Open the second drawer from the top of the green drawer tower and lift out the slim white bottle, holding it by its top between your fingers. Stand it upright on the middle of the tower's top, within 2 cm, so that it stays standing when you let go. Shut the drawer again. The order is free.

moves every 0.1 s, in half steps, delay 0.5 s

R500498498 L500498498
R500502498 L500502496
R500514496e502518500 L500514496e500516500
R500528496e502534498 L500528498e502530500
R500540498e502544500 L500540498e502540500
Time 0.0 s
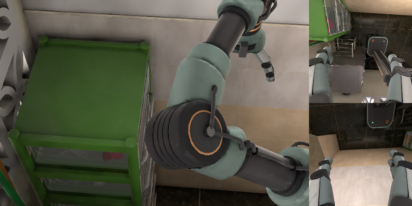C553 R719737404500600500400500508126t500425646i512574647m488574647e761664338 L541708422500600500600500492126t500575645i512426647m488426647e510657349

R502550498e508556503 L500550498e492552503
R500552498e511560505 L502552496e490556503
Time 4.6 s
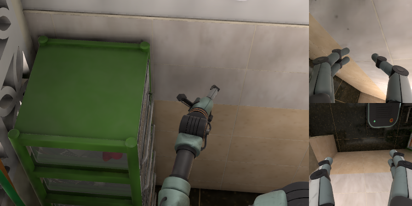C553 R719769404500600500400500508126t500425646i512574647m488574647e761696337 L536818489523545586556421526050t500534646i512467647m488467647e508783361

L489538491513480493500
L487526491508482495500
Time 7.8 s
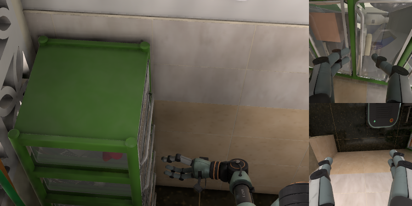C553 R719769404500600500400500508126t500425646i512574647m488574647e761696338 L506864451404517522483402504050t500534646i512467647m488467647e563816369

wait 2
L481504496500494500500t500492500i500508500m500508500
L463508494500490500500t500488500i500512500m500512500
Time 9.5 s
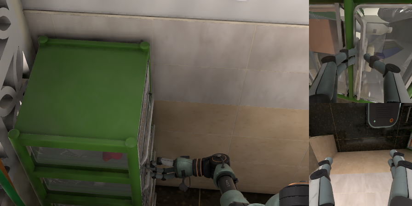C553 R719769404500600500400500508126t500425646i512574647m488574647e761696337 L491866450402517508483402501016t500516645i512484646m488483646e557812380

Li500505500
Lt500495500i500505500m500505500
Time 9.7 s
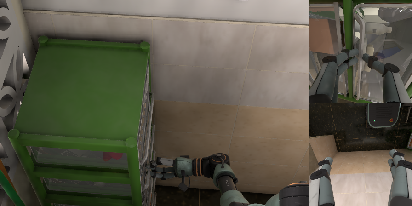C553 R719769404500600500400500508126t500425646i512574647m488574647e761696337 L490866450402517508483402501008t500513643i512488645m488487644e557812380

Lt500495500i500505500m500505500
Lt500495500i500505500m500505500
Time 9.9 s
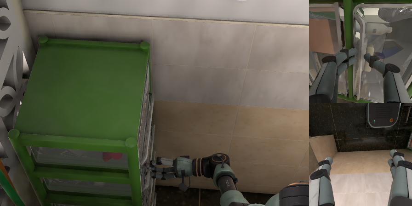C553 R719769404500600500400500508126t500425646i512574647m488574647e761696337 L491866450402518508483402501016t500517645i512484647m488483647e557812380

Lt500501500i500503500m500503500
Lt500491496i500507497m500507497
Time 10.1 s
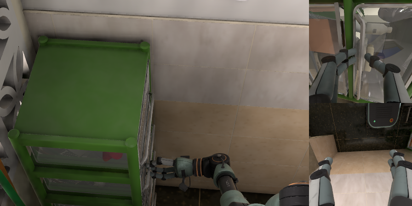C553 R719769404500600500400500508126t500425646i512574647m488574647e761696337 L491866450402517508483402501016t500517645i512484647m488484647e557812380

Lt500482491i500513493m500513493
Lt500475486i500518490m500518490
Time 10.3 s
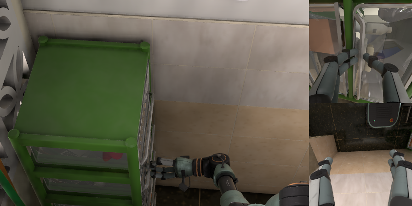C553 R719769404500600500400500508126t500425646i512574647m488574647e761696337 L491866450402517508483402501009t500514645i512488647m488488647e557812380

Lt500477487i500517491m500517491
Li500518492m500518492
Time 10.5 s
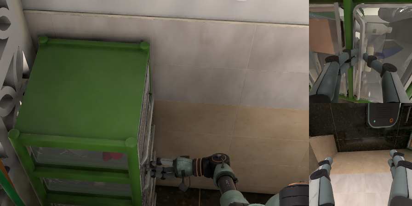C553 R719769404500600500400500508126t500425646i512574647m488574647e761696337 L491866450402517508483402501006t500512646i512489647m488489647e557812380

L506498497
L512498497
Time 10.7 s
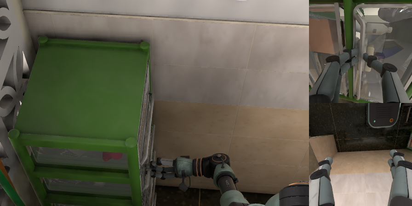C553 R719769404500600500400500508126t500425646i512574647m488574647e761696337 L491866450402518508483402501005t500512646i512490647m488490647e557812379

L522498498
L538498496
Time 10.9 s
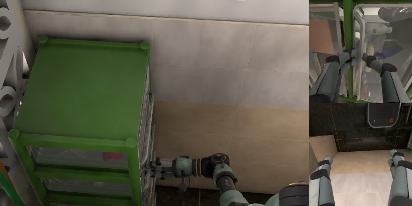C553 R719769404500600500400500508126t500425646i512574647m488574647e761696338 L490866450402517508483402501002t500510645i512491646m488491646e557812380

L558498494
L574498495500498500500
L588498493500494500500
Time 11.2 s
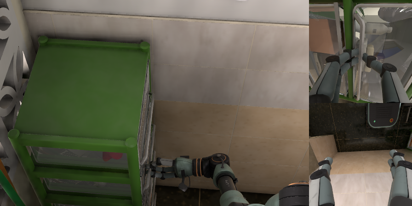C553 R719769404500600500400500508126t500425646i512574647m488574647e761696338 L491866450402517508483402501002t500510645i512491646m488491646e557812379

L598498492500490500500
L604498493500488498500
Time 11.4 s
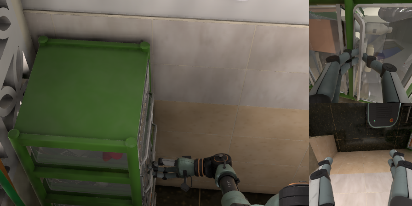C553 R719769404500600500400500508126t500425646i512574647m488574647e761696338 L493866450402518508483402501002t500510645i512491646m488491646e557812379

L604498493500486498500
L600498492500486498500
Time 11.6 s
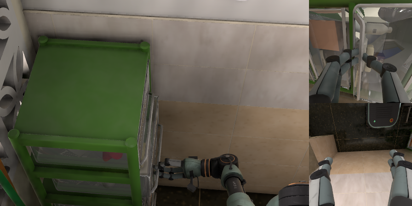C553 R719769404500600500400500508126t500425646i512574647m488574647e761696337 L499866449402518508482402501002t500510645i512491646m488491646e560813378

L596498492502486498500
L586498493502488498500
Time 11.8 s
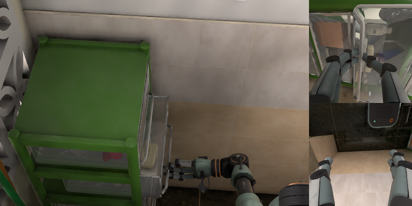C553 R719769404500600500400500508126t500425646i512574647m488574647e761696337 L509866448402518506482402501002t500510645i512491646m488491646e565814377

L574498495500488498500t500479489i500519490m500518491
L562498494500490498500
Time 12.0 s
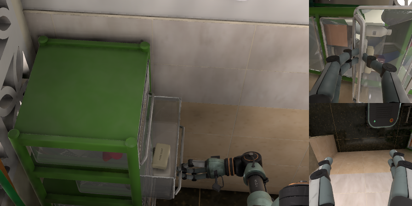C553 R719769404500600500400500508126t500425646i512574647m488574647e761696337 L519866447402519501481402501002t500510645i512491647m488491646e572814379

L548498495500492498500
L532498495
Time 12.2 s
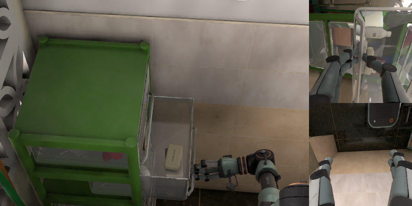C553 R719769404500600500400500508126t500425646i512574647m488574647e761696337 L530866447402519496481402499002t500510644i512490647m488491646e578813381

L520498496500496498500
hold
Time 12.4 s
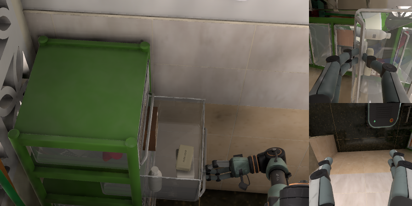C553 R719769404500600500400500508126t500425646i512574647m488574647e761696337 L539866446402520493481402498002t500510644i512490647m488491646e583811384

hold
hold
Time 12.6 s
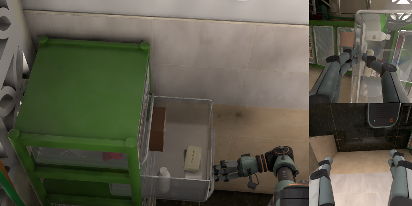C553 R719769404500600500400500508126t500425646i512574647m488574647e761696337 L545866445403520490480402498002t500510644i512490647m488491646e587809387

L500498498502494496500t500489495i500511495m500509496
L500498498503488492500t500501500i500501500m500501500
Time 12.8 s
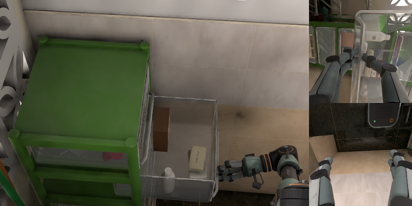C553 R719769404500600500400500508126t500425646i512574647m488574647e761696337 L548866445403520489480402498002t500510644i512490647m488491646e589808389

L502498498503484488500t500502500i500499500m500499500
L504498500503482486500t500503500i500497500m500498500
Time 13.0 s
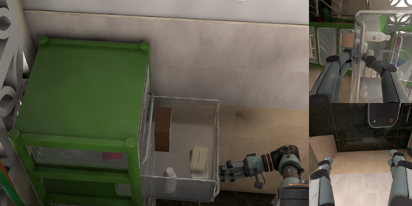C553 R719769404500600500400500508126t500425646i512574647m488574647e761696337 L548866445403520488480402498002t500510644i512490647m488491646e590808389

L510496499504482481500t500502499i500496499m500497499
L516494498506482479500t500507500i500491500m500492500
L522490498508484475500t500518500i500484499m500484500
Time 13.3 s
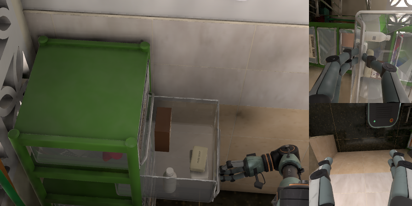C553 R719769404500600500400500508126t500425646i512574647m488574647e761696337 L549866445403521487479402497003t500510644i512490647m488490646e590808390

L522488498508488475500t500518501i500483500m500482500
L518486498506492483500
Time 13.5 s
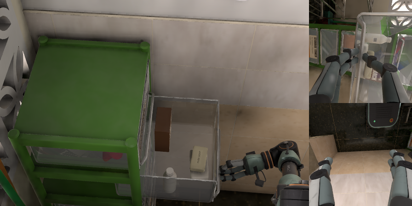C553 R719769404500600500400500508126t500425646i512574647m488574647e761696337 L549866445405525482476403495006t500512645i512489648m488489647e589807391

L512486499t500505500
L506490497
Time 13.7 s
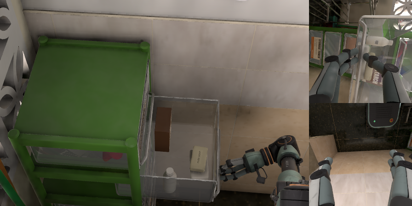C553 R719769404500600500400500508126t500425646i512574647m488574647e761696337 L550866445408531476470405492010t500514645i512487647m488488647e589806393

hold
hold
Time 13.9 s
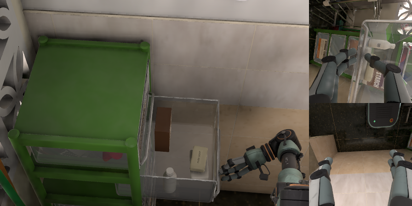C553 R720769404500600500400500508126t500425646i512574647m488574647e761696337 L553866445412539472463408488023t500521645i512480647m488481647e589807392

hold
R498494496 L498496500
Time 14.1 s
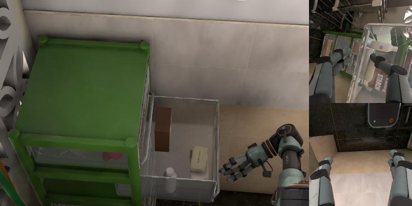C553 R720769404500600500400500508126t500425646i512574647m488574647e761696337 L555865445416546470456411485044t500532645i512470647m488471647e589808390

R498486496e502490500 L498486500e498486504
R498474498e502478502 L498474498e498472504
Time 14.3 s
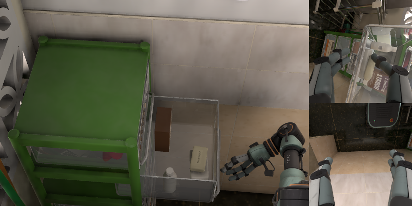C553 R720769404500600500400500508126t500425646i512574647m488574647e761696337 L556864444417546470456411484048t500533645i512468647m488468646e590808389

R500464498e502464504 L498464498e500460504
R500454498e496452500 L498454498e500458500
R498444496e489440495 L500444498e502458498
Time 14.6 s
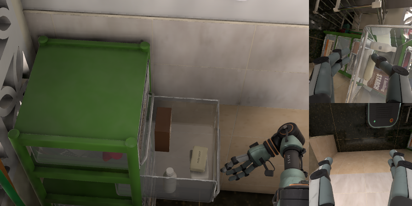C553 R720769404500600500400500508126t500425646i512574647m488574647e761696337 L556864444417546470457411484048t500533645i512468647m488468646e590808389

R498444496e489440495 L500446498e502458498
R498450498e494450499 L498452498e500458500
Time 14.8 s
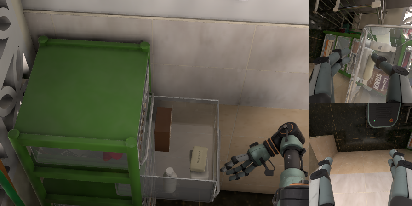C553 R719768404500600500400500508126t500425646i512574647m488574647e761695337 L556862445417546470457411484048t500533645i512468647m488468646e590807389

R498456498e498456500 L498456498e498458502
R498458498e500458502 L498458498e498456504
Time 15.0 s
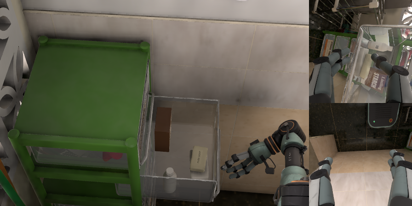C553 R720764404500600500400500508126t500425646i512574647m488574647e761692337 L556859444417546470457411484048t500533645i512468647m488468646e590803389

R498460498e502460502 L500460498e500456504
R498456498e500456502 L498456498e500456504
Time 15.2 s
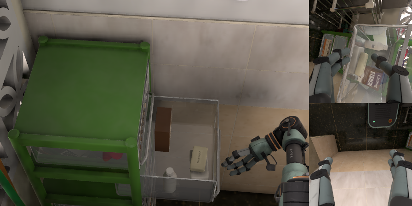C553 R720759404500600500400500508126t500425646i512574647m488574647e760686337 L556853445417546470457411484048t500533645i512468647m488468646e590799389

R498454498e500454502 L500456498e500454502
R498452496e498452500 L498454498e500454502
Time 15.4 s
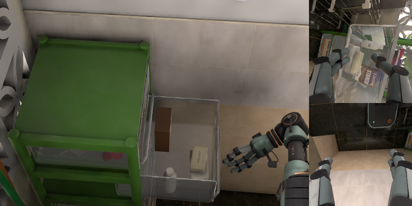C553 R719754403500600500400500508126t500425646i512574647m488574647e760680337 L556848444417546470456411484048t500533645i512468647m488468646e590795388

R498454496e498454500 L498454498e500456502
R500454498e498454500 L498454498e500456502
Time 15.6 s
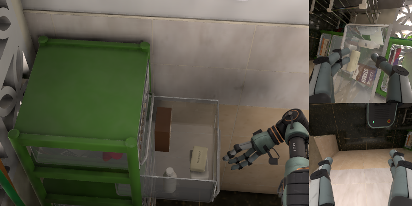C553 R719749404500600500400500508126t500425646i512574647m488574647e760676337 L556844444417546470457411484048t500533645i512468647m488468646e590790388

R498458498e500458502 L498458498e500456504
R498458498e500460502 L498460498e500456504
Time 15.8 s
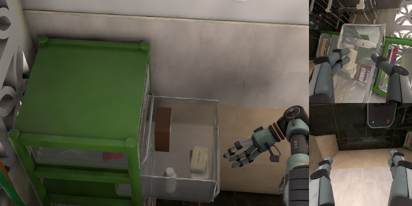C553 R719745404500600500400500508126t500425646i512574647m488574647e760671337 L556839445417546470457411484048t500533645i512468647m488468646e590785388

R498460498e502460504 L498460498e498454504
R498468498e511472507 L500468498e499452508
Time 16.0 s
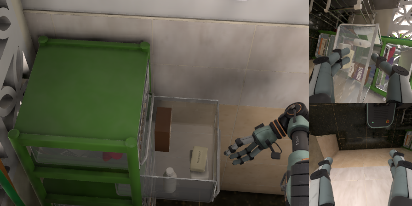C553 R719740404500600500400500508126t500425646i512574647m488574647e760667337 L556835444417546470457411484048t500533645i512468647m488468646e590781388

R498480496e509484505 L500478498e499468508
hold
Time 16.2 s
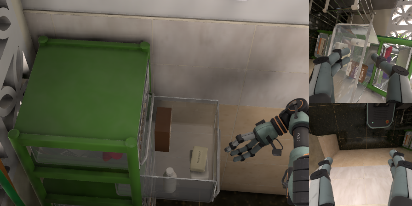C553 R720735404500600500400500508126t500425646i512574647m488574647e760662337 L556830444417546470457411484048t500533645i512468647m488468646e590776388

R500496496 L498498498
hold
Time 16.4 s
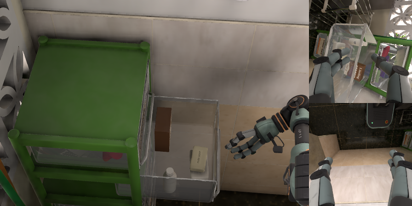C553 R719731404500600500400500508126t500425646i512574647m488574647e760658337 L556825445417546470457411484048t500533645i512468647m488468646e590772388

hold
hold
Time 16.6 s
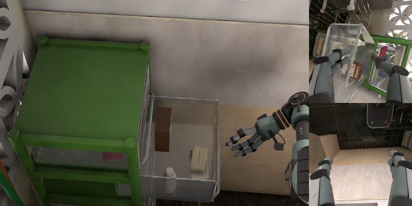C553 R719728404500600500400500508126t500425646i512574647m488574647e761654337 L556822444417546470457411484048t500533645i512468647m488468646e590767389

L492494505508494501500
L485490512517486504500
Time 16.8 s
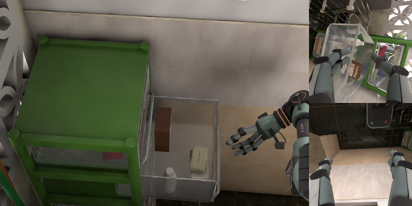C553 R719727404500600500400500508126t500425646i512574647m488574647e762654338 L556821444417546470457411484048t500533645i512468647m488468646e590765389

L477486514523480506500
R498498498 L473488515527478505500
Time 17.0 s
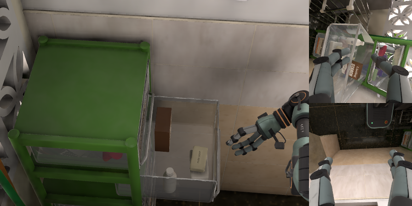C553 R720727404500600500400500508126t500425646i512574647m488574647e761654337 L556821445417546470457411484048t500533645i512468647m488468646e590765389

L470486517529476507500
L468488517529474507500
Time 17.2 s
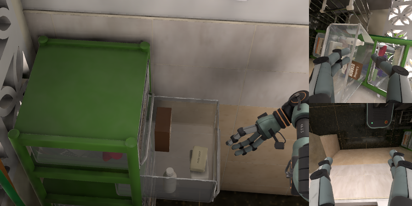C553 R719727404500600500400500508126t500425646i512574647m488574647e761654337 L556821444417546470457411484048t500533645i512468647m488468646e590765389

L463488516529472507500
L463492512527472507500
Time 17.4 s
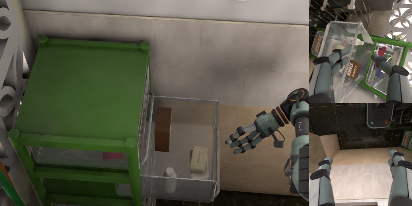C553 R720727403500600500400500508126t500425646i512574647m488574647e761654337 L555820446417547469459412477048t500533645i512468647m488468646e589765391

L461492510527472507500
L459494508527472507500
